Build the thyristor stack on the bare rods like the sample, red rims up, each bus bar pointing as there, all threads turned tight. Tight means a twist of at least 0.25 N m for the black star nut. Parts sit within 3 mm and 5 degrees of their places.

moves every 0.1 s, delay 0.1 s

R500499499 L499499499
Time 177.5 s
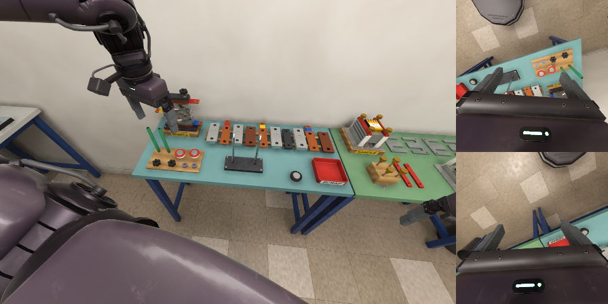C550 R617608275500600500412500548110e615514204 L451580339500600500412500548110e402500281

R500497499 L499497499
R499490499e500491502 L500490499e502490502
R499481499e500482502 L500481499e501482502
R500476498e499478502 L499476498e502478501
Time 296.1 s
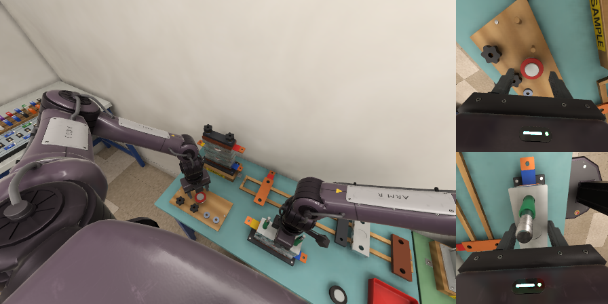C550 R545667288500600500451500413056e600555262 L466681336500600500591500542067e412561323

L500509499500505500500
L500513499
L501515498e505512501
L500515498e504513500
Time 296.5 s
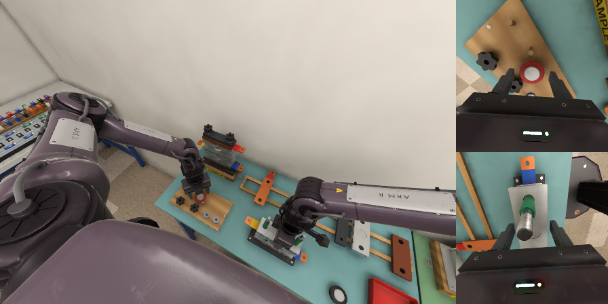C550 R545667288500600500451500413068e600554262 L466686336500600499593500536067e414563324

L500513499
L501507499
hold
hold
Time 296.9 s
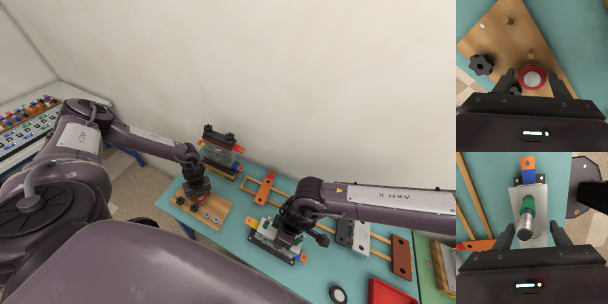C550 R545667288500600500451500413068e600554262 L466691336500600500593500536067e416567324

L500498499501500500460
L500499499501500500460
L501499499500500500460
hold
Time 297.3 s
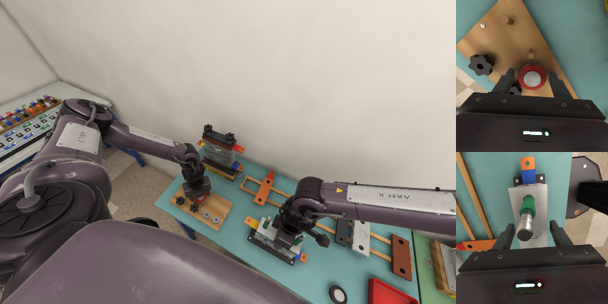C550 R545667288500600500451500413068e600554262 L466691336500600500593500536067e416567324

L500499499500500500460
L500499499500500500490
L500499499500500500490
L500499499500500500490
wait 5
R500486498 L500489499
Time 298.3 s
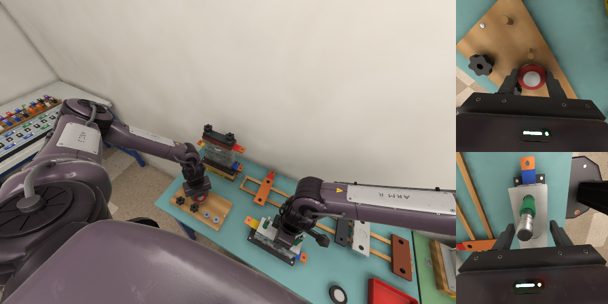C550 R545667288500600500451500413068e600554262 L466691336500600500593500536053e416567324

R500471498501499500500 L501477498
R502459498501494500500 L505463496501496500500
R504453497500488500500e505467491 L509454492500492500500
R511453496499484500500e509465485 L518452487500489500500
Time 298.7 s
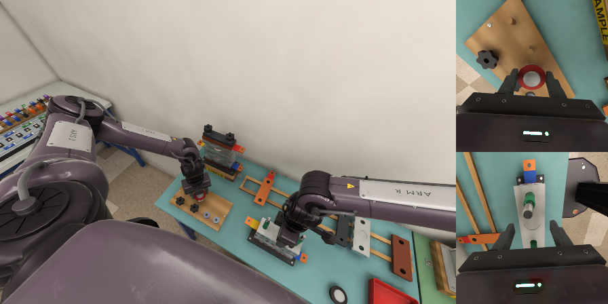C550 R546653288500600501457501410068e603543258 L468679335500600500592500540053e410562321

R520457495500482500497e513467477 L526455482500488500500
R530466494500482500500 L533459479500488500500
R539476494500482500500 L537462477500488500500e524492514
R545488494500482500500 L539466476499488501500e531492518
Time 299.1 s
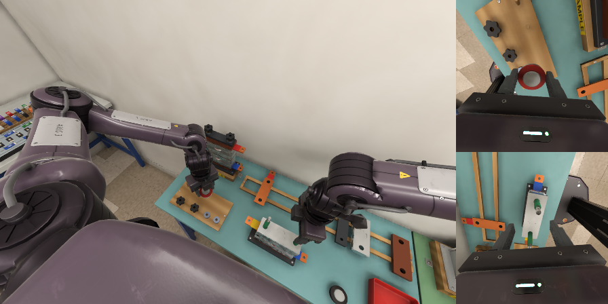C550 R554637286500600501479501402068e608533249 L478662329501600501584499554053e413559323

R548498495500482500500 L539468475499487500500e536492517
R547507496500482500500 L539470474500487500500e540487517
R546512498500481499500 L540470474500488500500e547477515
R545516499500481499500e512515482 L541472473500488500500e554468512
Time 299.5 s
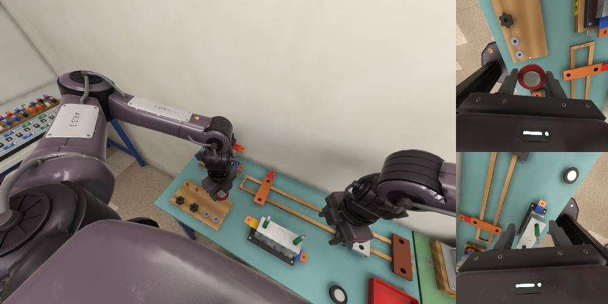C550 R573635285499600500507501400065e616531234 L494648319500600500572500569053e427553331

R544519500500482500500e513524482 L541474473500487500500e555468507
R543523501500482500500e510523487 L543475473500487500500e554470501
R541524502501481499500e506521492 L543476472499487500500e554471495
R539525503501481499500e504520497 L543479472500488499500e552475490
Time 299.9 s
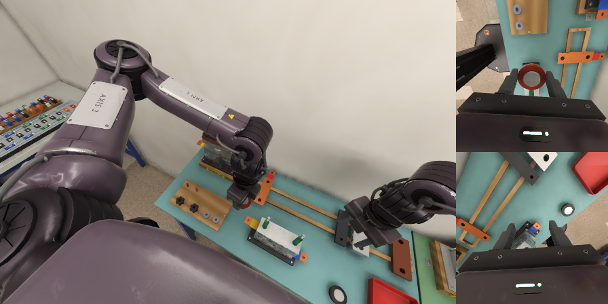C550 R593644285499600500534500406065e621539226 L513637307500600501558500581053e451540334

R537526505500481499500e502520501 L542483472500488499500e550486488
R536528507500481499500e500521506 L542491472500488500500e550498487
R535529508501482500500 L540502474500488500500e549497483
R534530510501482500500e496518515 L530521480500488499500e540506485
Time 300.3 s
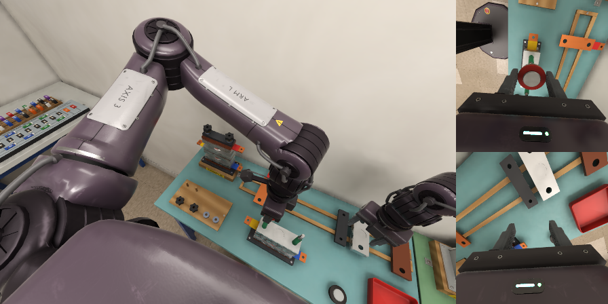C550 R611656288500600500560500420065e622548226 L532630295499600501542500591053e474533329

R533530510500481499500e494521518 L519536488500489499500e528521492
R529529511500482499500 L507542495499493499500e519528496
R526526512501484499500e491521521 L500542499e509532501
R519520509501488499500e492521516 L497534500
